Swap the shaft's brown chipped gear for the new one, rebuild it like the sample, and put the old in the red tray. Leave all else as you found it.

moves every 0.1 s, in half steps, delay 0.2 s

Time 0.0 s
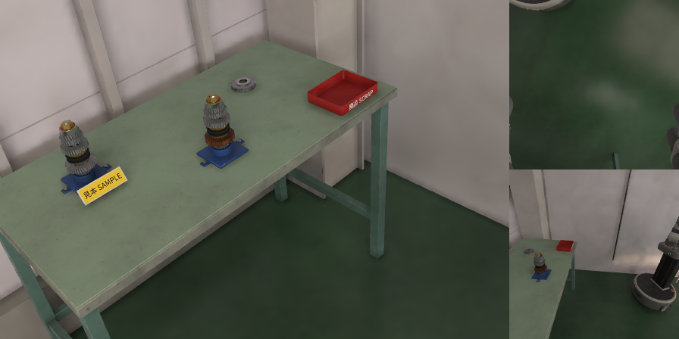C538 R655711433500600500458500409152t500408676i530590678m500590678r470590678e745630472

hold
B501500500
B505500499
B511500499
B516500498
B520500497
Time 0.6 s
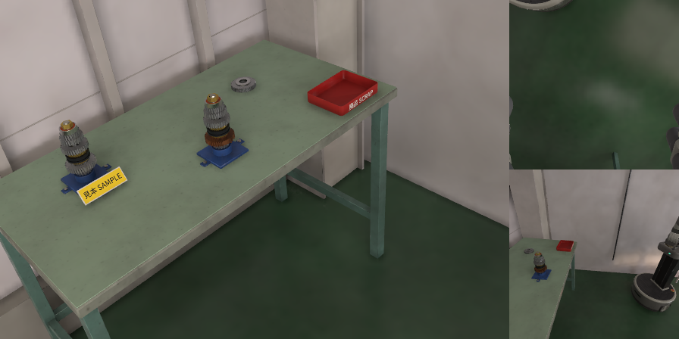C538 R653710434500600500458500409152t500408676i530590678m500590678r470590678e743630473

B525500496
B531500495
B535500495
B539500494
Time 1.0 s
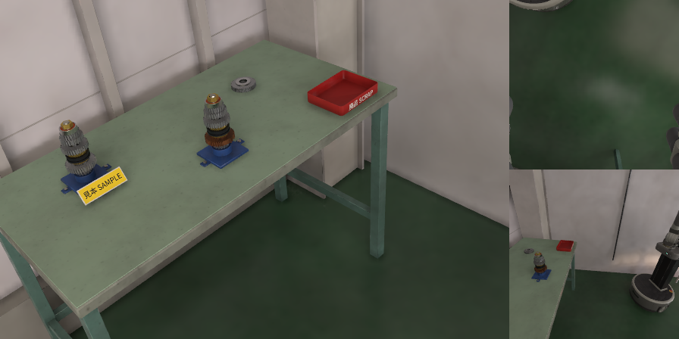C538 R641711441500600500457500410152t500408676i530590678m500590678r470590678e733630478

B543500494
B548500493
B552500493
B555499492
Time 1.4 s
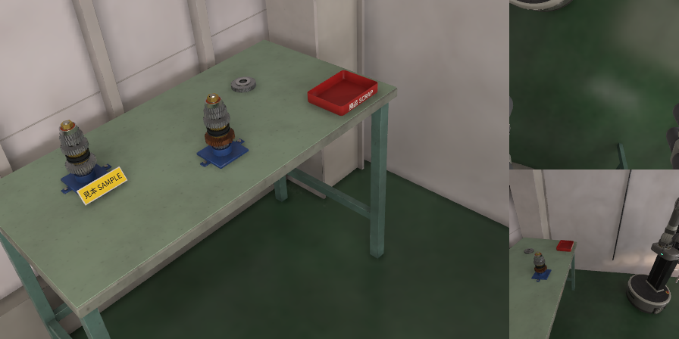C538 R625711450500600500456500410152t500408676i530590678m500590678r470590678e716630487

B558499491
B561500493
B564500493
B566499490
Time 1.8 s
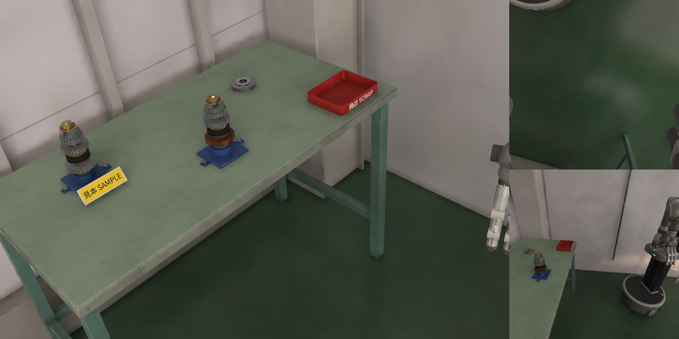C538 R601711465500600500454500411152t500408676i530590678m500590678r470590678e693630499

B568499490
B570499492
B571499491
B572499491
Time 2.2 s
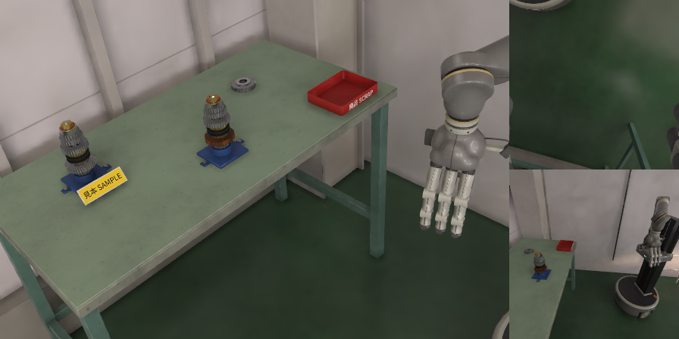C538 R570711486500600500450500413152t500408676i530590678m500590678r470590678e666630515

B572499491
B573499491
B573500491
B572500491
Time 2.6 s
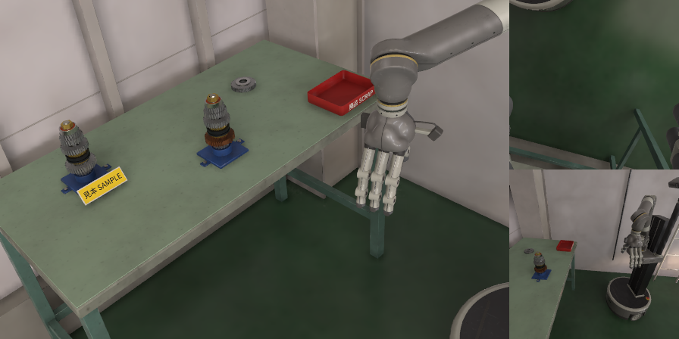C538 R545711505500600500448500414152t500408676i530590678m500590678r470590678e639630533

B571499489
B571499489
B569499492
B567500492
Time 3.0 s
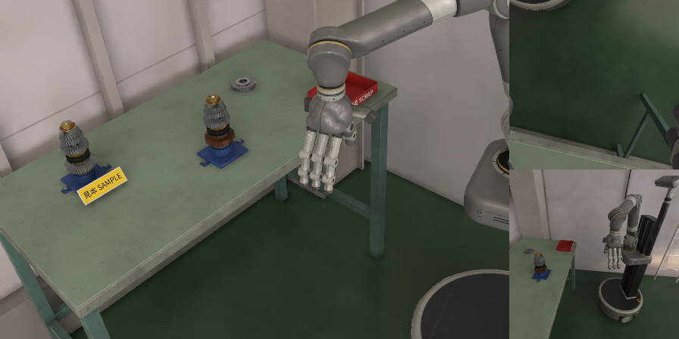C538 R513711528500600500445500416152t500408676i530590678m500590678r470590678e612630551

B564500492
B562499491
B559499491
B556500494
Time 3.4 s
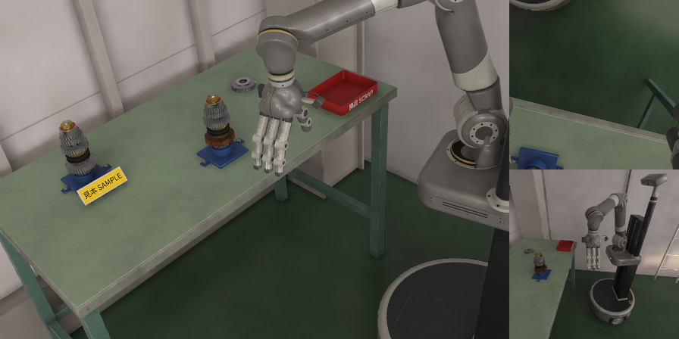C538 R489711548500600500443500418152t500408676i530590678m500590678r470590678e588630568

B552500494
B549500492
B545500493
B541500494
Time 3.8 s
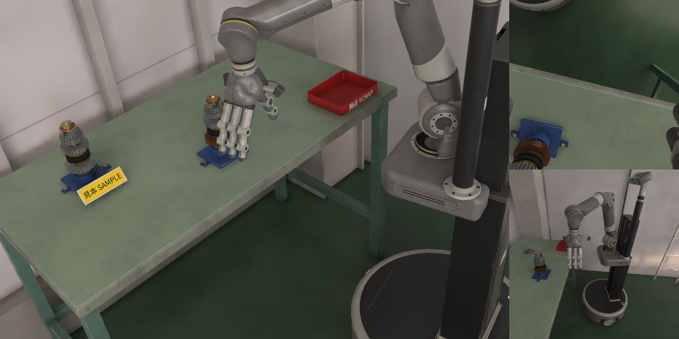C538 R472711562500600500442500419152t500408676i530590678m500590678r470590678e568630583

B536500495
B531500495
B527500496
B522500497
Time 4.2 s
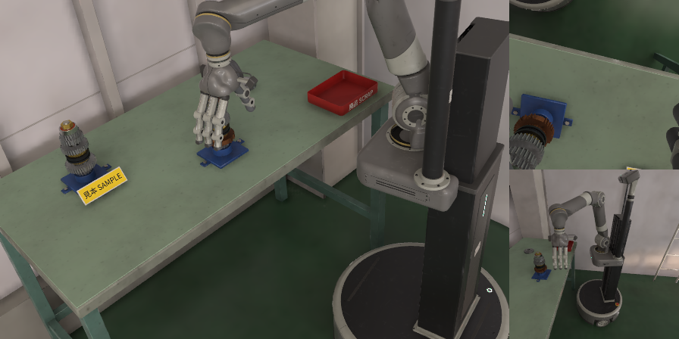C538 R459711574500600500440500420152t500408676i530590678m500590678r470590678e555630593

B517500498
B512500498
B507500499
hold
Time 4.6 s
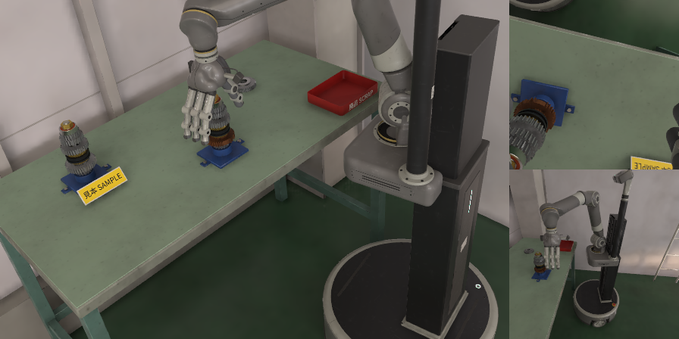C538 R452711580500600500440500420152t500408676i530590678m500590678r470590678e549630598

hold
hold
Ri500504499r500504499
Ri500514494r500514494
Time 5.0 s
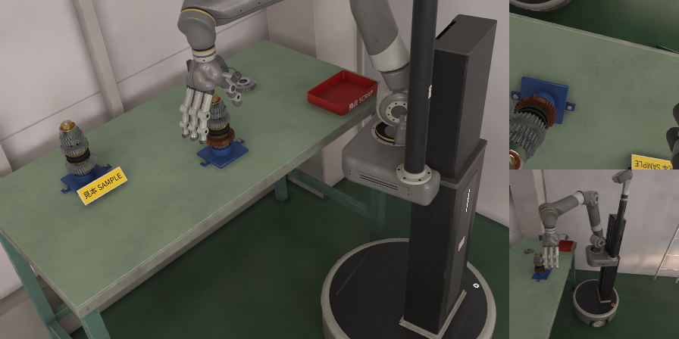C538 R452711580500600500440500420152t500408676i530590678m500590678r470590678e548630599

Ri500522488r500522488
Ri500520488r500520488
Ri500516489r500516489
Ri500514489r500514489
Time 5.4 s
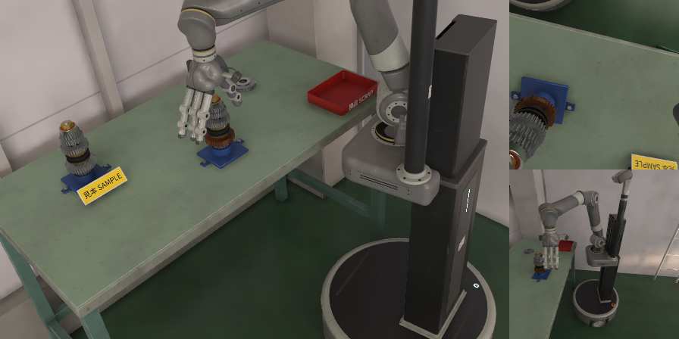C538 R452711580500600500440500420152t500407676i530610668m500590678r470610668e548630599

hold
hold
R499498506500506500500t500502500m500499500
R497496514500514500500t500510500m500490500
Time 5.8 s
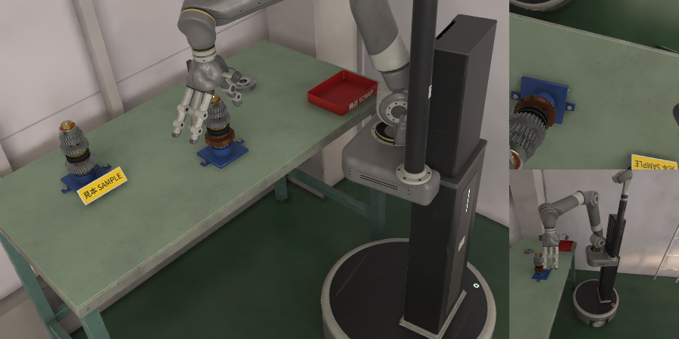C538 R452711580500600500440500420152t500407676i530623658m500590678r470623658e548630599

R495494524500522500500t500512500i500501499m500488500r500501499
R494494531500530500500t500511499m500489499
R495492534500534500500t500509499m500490499
R495492536500534500500t500507500m500489500
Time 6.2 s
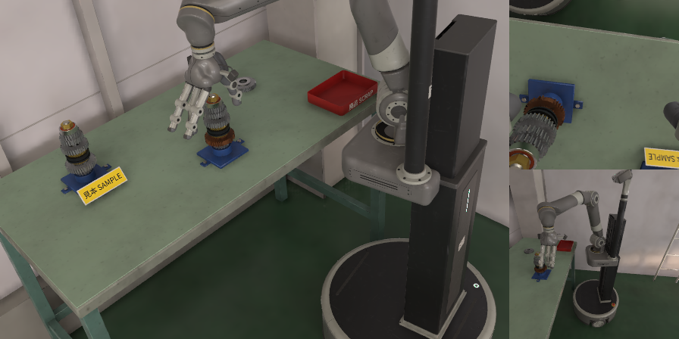C538 R451709586500600500425500434133t500420676i530625657m500576678r470625657e548630599

R493492535500534500500t500506500m500488500
R493492535500534500500t500507500m500488500
R493492535500534500500t500507500m500488500
R493490535500534500500t500508500m500488500
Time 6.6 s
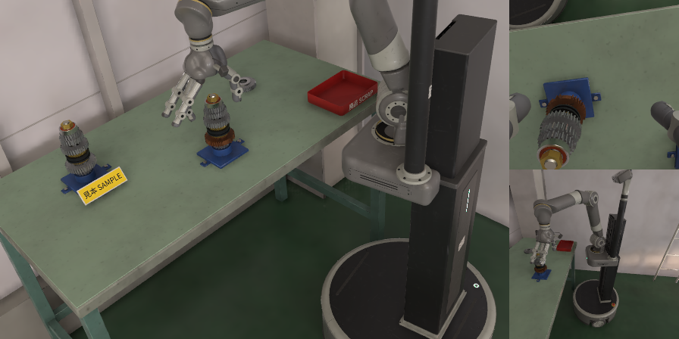C538 R449707594500600500410500456110t500428676i530625657m500562678r470625657e548630600

R493492535500534500500t500508499m500488500
R493492535500534500500t500509499m500488496
R493490535500534500500t500509500m500488491
R493492535500534500500t500510500m500487484
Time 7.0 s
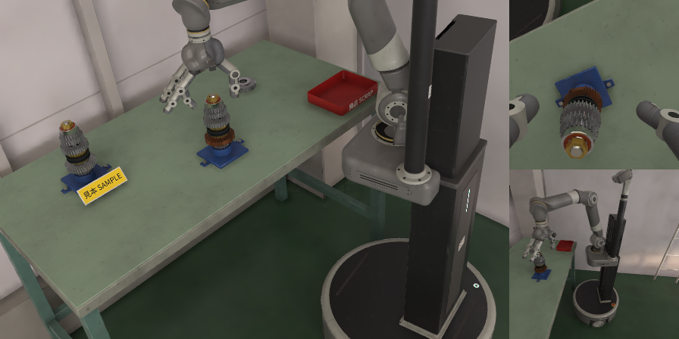C538 R448706600500600500402500478089t500436676i530625657m500548677r470625657e547631602

R493492535502532500500t500510500m500488486
R493492535502534500500t500510500m500496493
R495492534500534500500t500511493m500497497
R493492535500534500500t500512489m500497499
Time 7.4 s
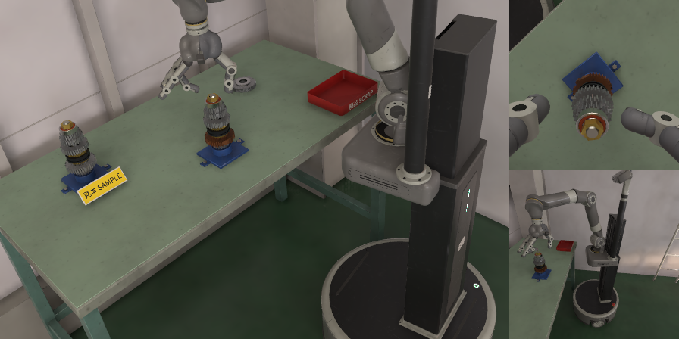C538 R447704608500600500400500505063t500447676i530625657m500533661r470625657e545631603

R493492535500534500500t500512485m500497499
R494492531500530500500t500512489m500499500
R495494525500524500500t500508499i500497503m500491497r500497503
R496498518500516500500t500496503i500500501m500499500r500500501
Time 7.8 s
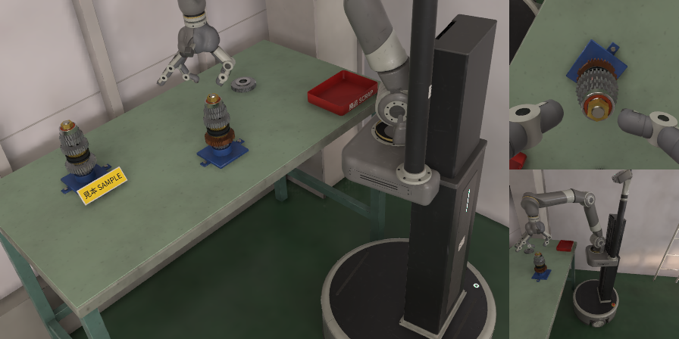C538 R445702616500600500405500530045t500463662i530625657m500531660r470625657e543632604

R498498508t500498498
Rt500500495i500501499m500504501r500501499
Rt500503496
Rt500501499m500500499
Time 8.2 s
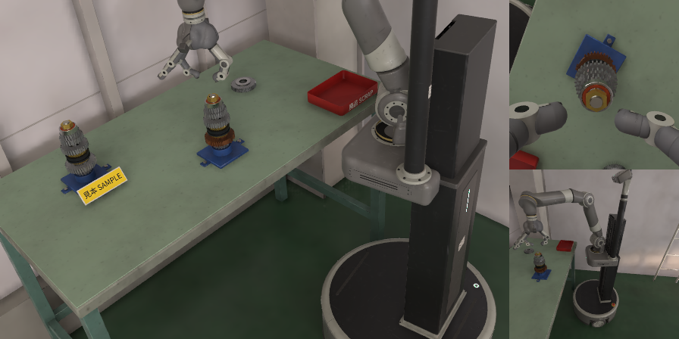C538 R445702618500600500407500537042t500464660i530624658m500529660r470624658e542632605

Rt500506499i500499501m500487495r500499501
Rt500502500i500502498m500500501r500502498
R500500500500502500500i500502498r500502498
hold
hold
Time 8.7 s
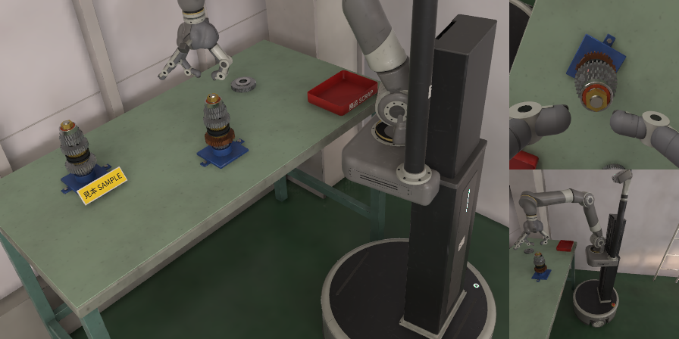C538 R445702618500600500407500537034t500468658i530623659m500525659r470623659e542632605

Ri500503497
Rm500501500r500503497
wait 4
R501508506500498500500
R503520513500494500500
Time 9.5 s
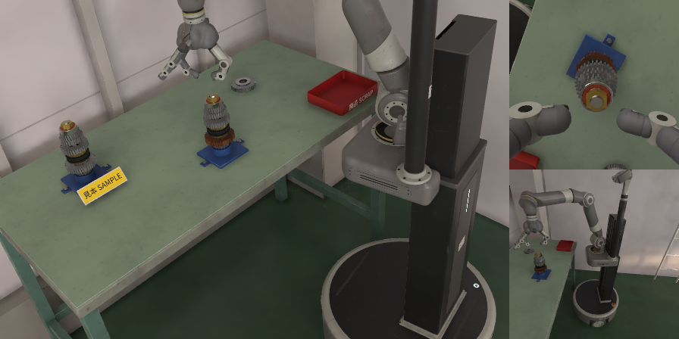C538 R445702618500600500407500537040t500468658i530623659m500530661r470622659e542632605

R505536524500492500500
R506550532500490500500
R505562527500490500500
R504564519
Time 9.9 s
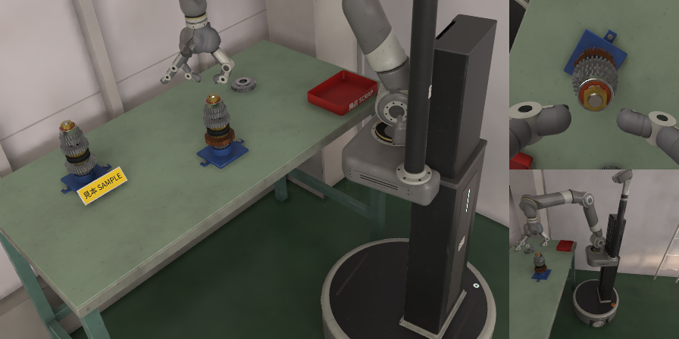C538 R446711624500600500405500531040t500468658i530623659m500530661r470622659e542633606

R502550509502498500500
R502536502
R500526500
R500520500
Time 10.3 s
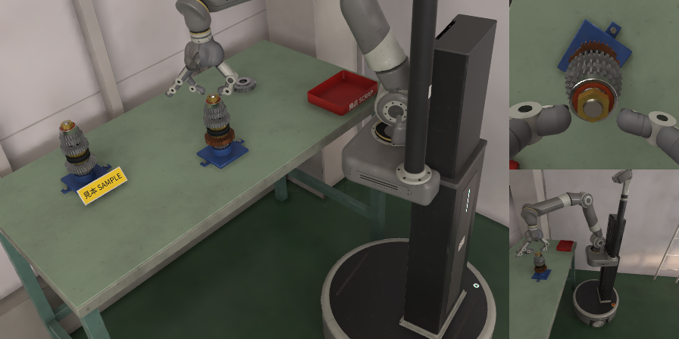C538 R446721626500600501404500529040t500468658i530623659m500530661r470622659e541633607

hold
hold
R500500500
hold
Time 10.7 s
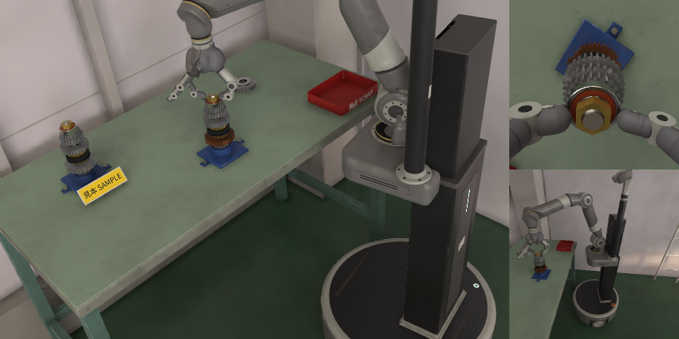C538 R446724625500600501404500529039t500468658i530623659m500530660r470622659e541633608

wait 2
Rt500509500i500502498m500491500r500502498
Rt500513500m500488500
Rt500502499m500497499
Rt500506496i500500499m500490494r500500499
